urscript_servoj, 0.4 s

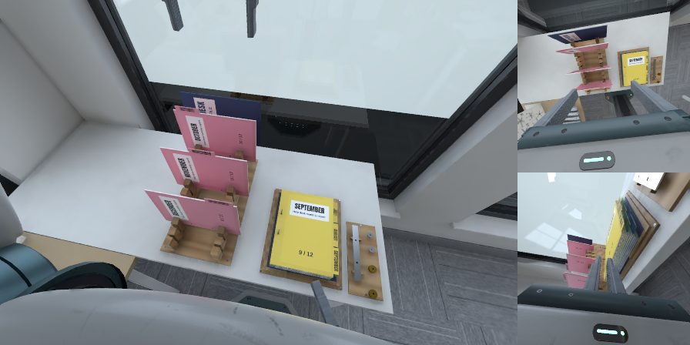R joints -47 2 0 101 141 -42 119, 260 -138 69, 90 44 -3, -1 -6 -100, 14. L joints 132 35 -104 98 125 -97 61, 538 183 657, 0 0 -100, 0 -100 0, 128. Torso joints 872. Base. Head 12 54. Camera 123 15 819, 57 12 -81, 20 -98 0
servoj([-0.8256, 0.0334, 0.0001, 1.7589, 2.4593, -0.7360, 2.0778]) # right
rq_move(227) # right
servoj([2.2970, 0.6110, -1.8098, 1.7095, 2.1767, -1.6872, 1.0635]) # left
rq_move(0) # left
set_torso([0.872])
set_base([0.000, 0.000, 0.0000])
set_head([0.2018, 0.9506])

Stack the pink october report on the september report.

servoj([-0.7998, 0.1397, -0.0749, 1.9114, 2.3072, -0.7085, 2.0369]) # right
set_base([0.000, 0.000, -0.0001])
